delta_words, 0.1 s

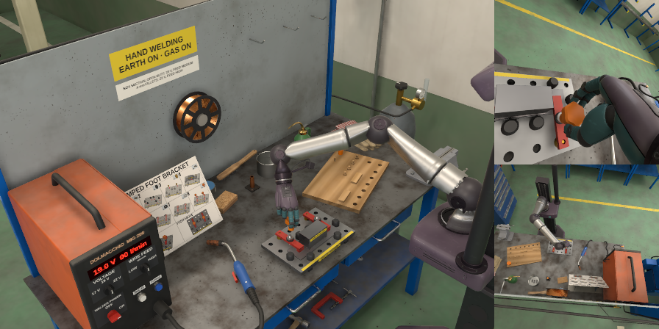R 104 1198 1380, 0 100 0, 13 0 -99, 34, tips 15 22 124, 24 71 125, 6 71 125, -11 42 56, -22 42 51. Base. Camera 1332, -3 57 82, 100 5 0

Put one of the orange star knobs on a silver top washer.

R left 4 down 8 near 12 ccw 1 close 15t503535487i498482494m500481493r500500500l501500500
